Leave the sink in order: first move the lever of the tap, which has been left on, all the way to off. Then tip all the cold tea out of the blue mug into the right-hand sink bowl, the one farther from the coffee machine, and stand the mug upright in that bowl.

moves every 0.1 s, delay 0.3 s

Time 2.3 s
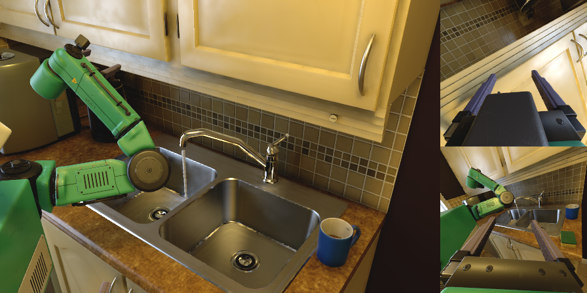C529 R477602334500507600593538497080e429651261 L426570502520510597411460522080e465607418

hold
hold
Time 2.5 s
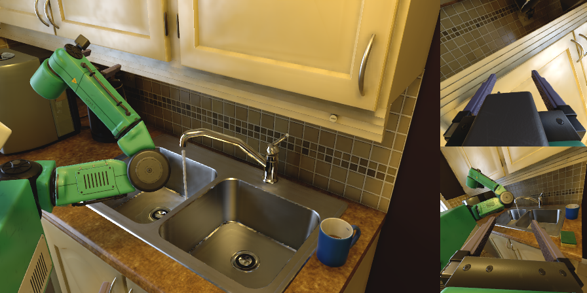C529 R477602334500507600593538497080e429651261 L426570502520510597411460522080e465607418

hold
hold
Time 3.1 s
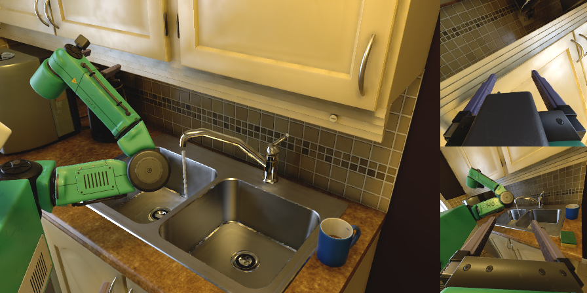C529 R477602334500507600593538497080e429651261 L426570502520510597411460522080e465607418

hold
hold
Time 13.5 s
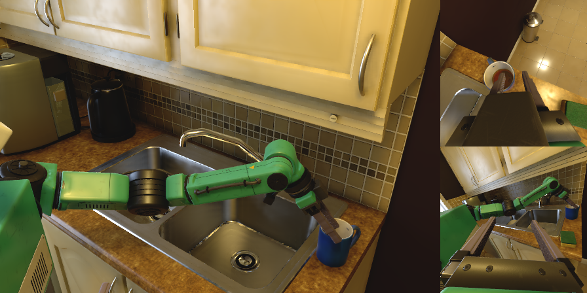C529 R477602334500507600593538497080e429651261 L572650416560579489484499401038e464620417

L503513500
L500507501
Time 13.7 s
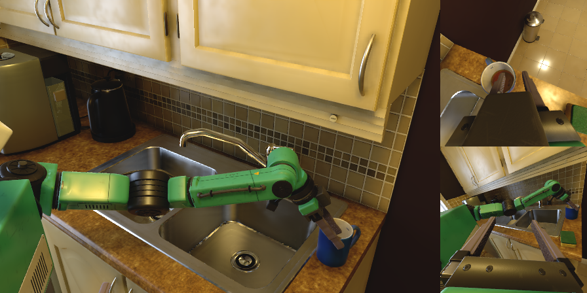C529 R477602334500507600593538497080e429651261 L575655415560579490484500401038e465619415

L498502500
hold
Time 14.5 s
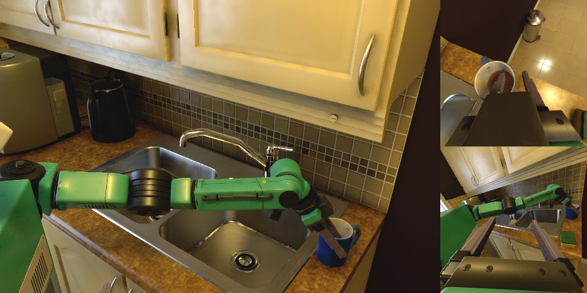C529 R477602334500507600593538498080e429651261 L577661415561579490484500401038e466614409

hold
hold
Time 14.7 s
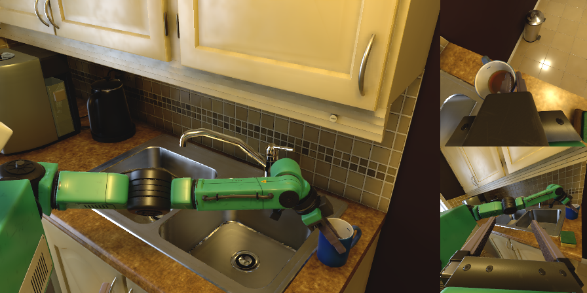C529 R477602334500507600593538498080e429651261 L577660415561579490484500401010e466614409

L497497500
L497493500
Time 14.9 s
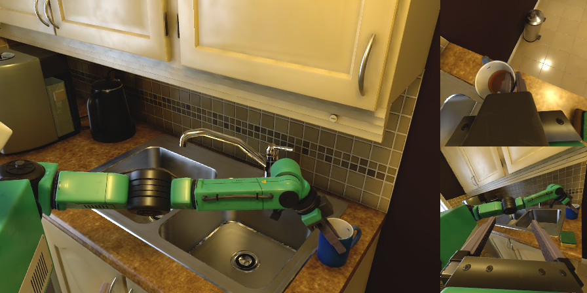C529 R477602334500507600593538498080e429651261 L577660415561579490484501401010e466614409

L496487500
L495482500
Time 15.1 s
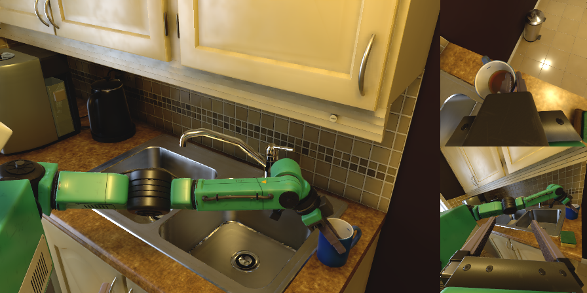C529 R477602334500507600593538498080e429651261 L577660415561579491483501401010e466614409

L495483501
L495487500
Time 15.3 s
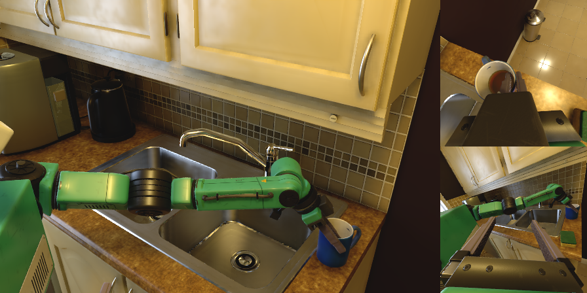C529 R477603334500507600593538497080e429651261 L576660415560579490484500401010e466615410

hold
hold
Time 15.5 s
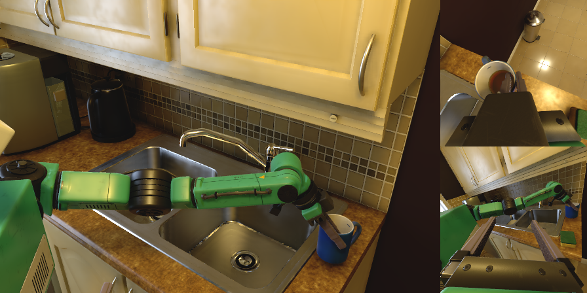C529 R477602334500507600593538497080e429651261 L576656415560579490484500401010e466616412

hold
hold
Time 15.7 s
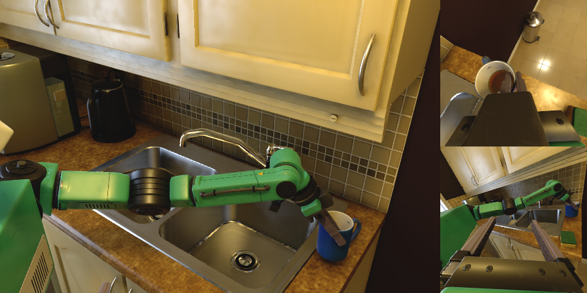C529 R477602334500507600593538497080e429651261 L576654415560579490484500401010e466616413

hold
hold
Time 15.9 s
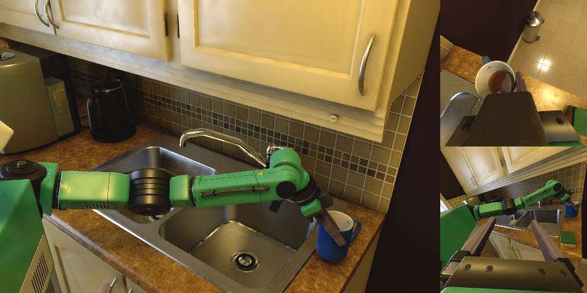C529 R477603334500507600593538497080e429651261 L576654415560579490484500401010e466616413

L496496500
hold
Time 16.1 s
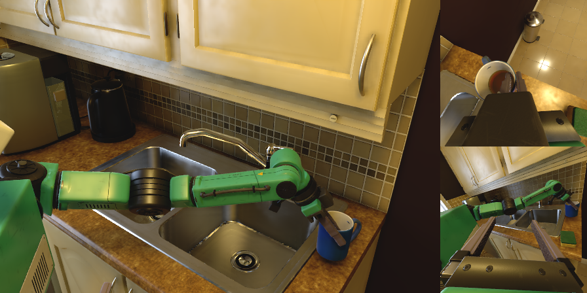C529 R477602334500507600593538497080e429651261 L576654415560579490484500401010e466616413

hold
hold
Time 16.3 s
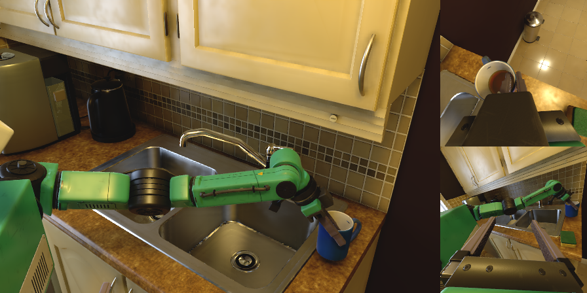C529 R477602334500507600593538497080e429651261 L576654415560579490484500401010e466616413

L495497503
L492497508501499499500
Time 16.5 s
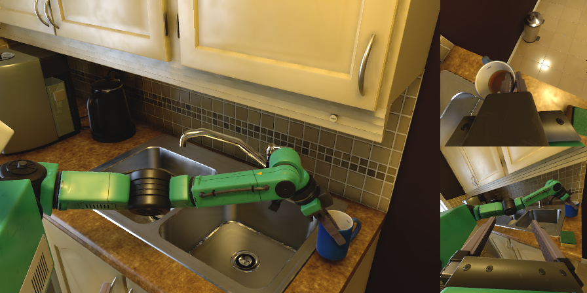C529 R477602334500507600593538497080e429651261 L575654415561579490484500401010e465617413

L487498516
L482498524501499500500
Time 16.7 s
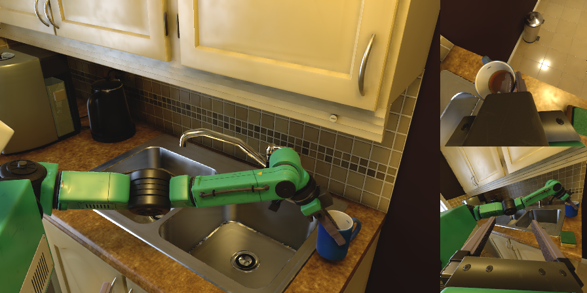C529 R477602334500507600593538497080e429651261 L575654415561579490484500401010e465617413

L477498531500498500500
L472500535500497499500
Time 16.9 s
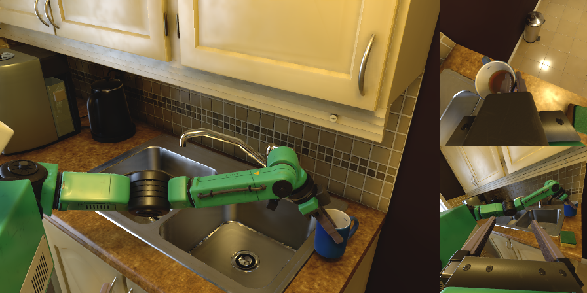C529 R477603334500507600593538498080e429651261 L574654418561579491485500401010e464619415

L470502534499497500500
L470504529497497501500
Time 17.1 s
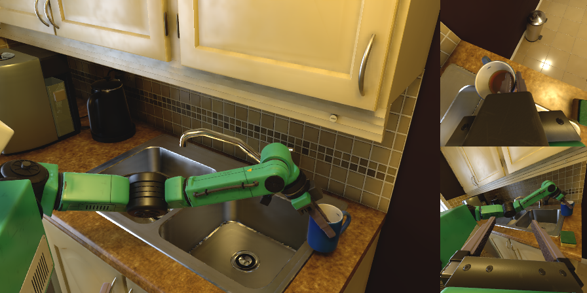C529 R477602334500507600593538498080e429651261 L570654423561579491485500401010e462624420

L473505521494497501500
L476507515490497501500
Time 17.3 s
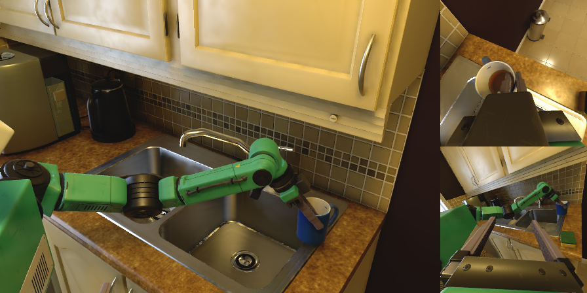C529 R477602334500507600593538498080e429651261 L564654431561579493488500401010e458629426

L480507507487496502500
L483507502485496502500
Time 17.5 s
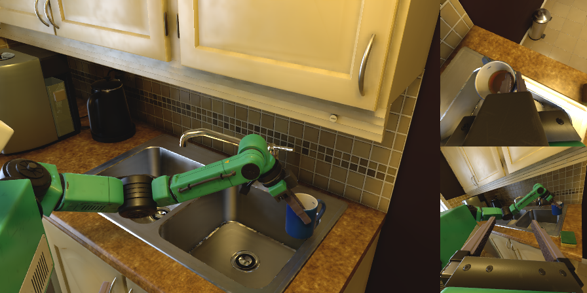C529 R477602334500507600593538498080e429651261 L558656437561579491490496401010e453633431

L485506498483496502500
L486506498482497503500
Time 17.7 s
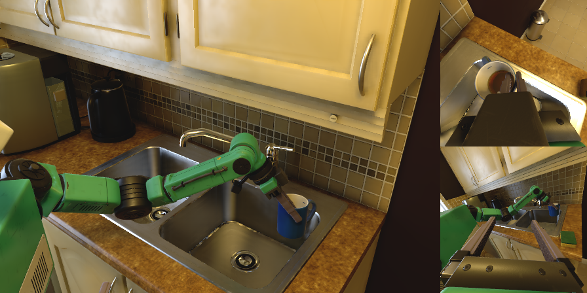C529 R477602334500507600593538498080e429651261 L554658440560578486493488401010e450636434

L487506497483497503500
L488506496483496502500
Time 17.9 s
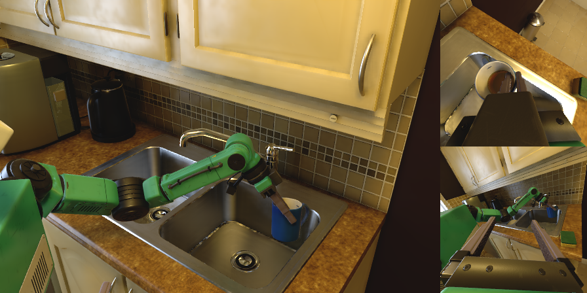C529 R477602334500507600593538498080e429651261 L551659440560577478496476403010e447638435

L488505495483496502500
L489504495483497502500
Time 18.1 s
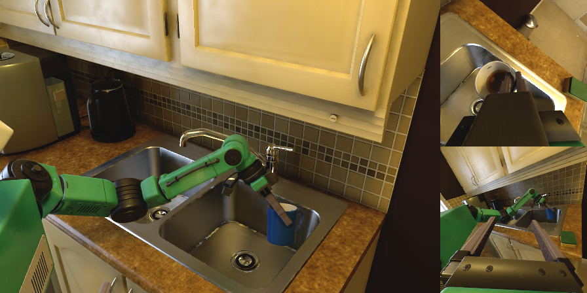C529 R477602334500507600593538497080e429651261 L548661439558575469499462407010e446639436

L489503495483497503500
L490502495483497503500
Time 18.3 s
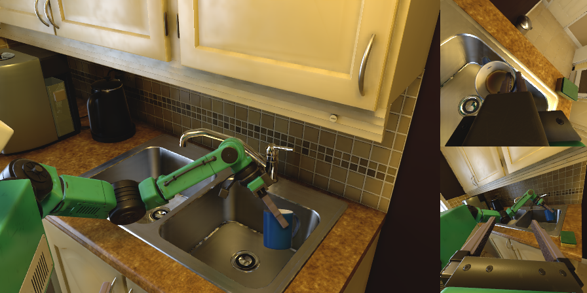C529 R477602334500507600593538497080e429651261 L546663438558571461502450413010e444641436

L491501495484497502500
L492500496484497502500
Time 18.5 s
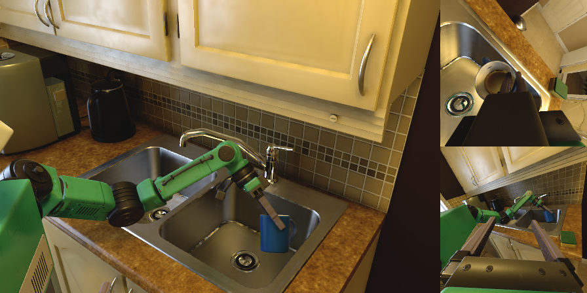C529 R477602334500507600593538497080e429651261 L544664437558567453505439421010e443642436

L492498497484497502500
L492497497485497502500
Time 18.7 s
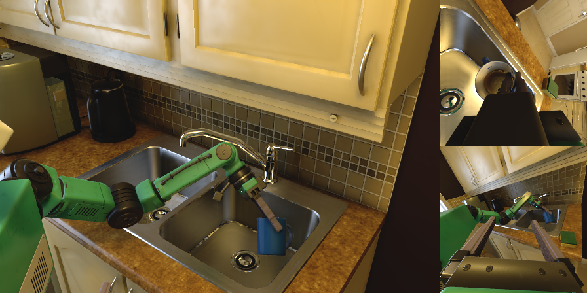C529 R477602334500507600593538497080e429651261 L542665436557562446509430429010e442643436

L493496497485497502500
L494495498485497502500
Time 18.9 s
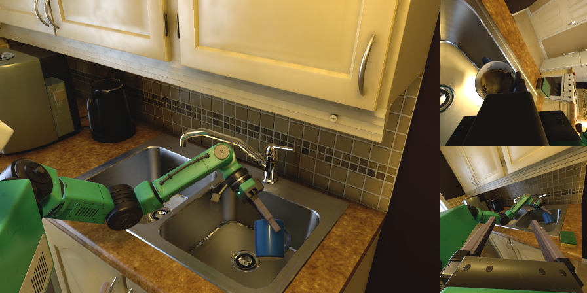C529 R477602334500507600593538497080e429651261 L541665436558556440511422438010e442644436

L494495498485497502500
L494494498484497502500
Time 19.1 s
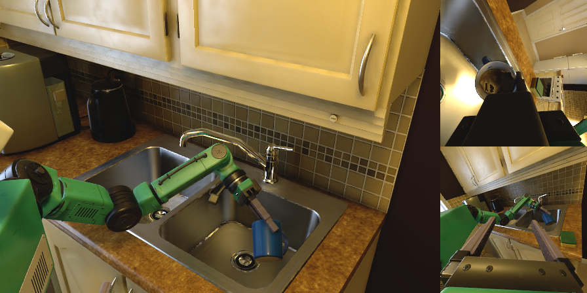C529 R477602334500507600593538497080e429651261 L539665435558550436514416448010e441645435

L495494498484497502500
L495493499485497502500
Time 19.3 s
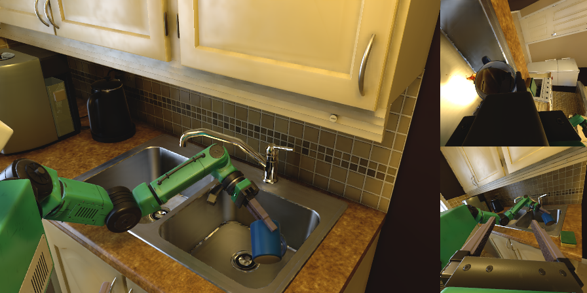C529 R477602334500507600593538497080e429651261 L538664435559543432517411458010e441645435

L495492499485497502500
L496492500484497501500
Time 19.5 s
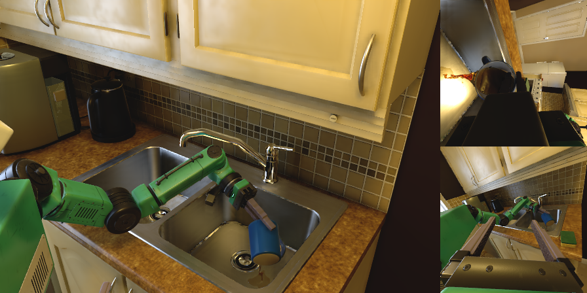C529 R477602334500507600593538497080e429651261 L537663435560535428519407470010e440646435

L496492500484497501500
L496491500483497502500
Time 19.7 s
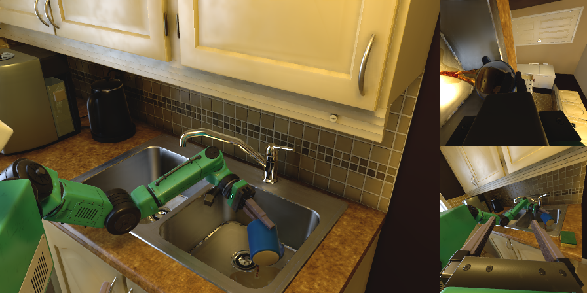C529 R477602334500507600593538497080e429651261 L537662435561528426521404481010e440647434

L496491500483498502500
L496491501483498502500
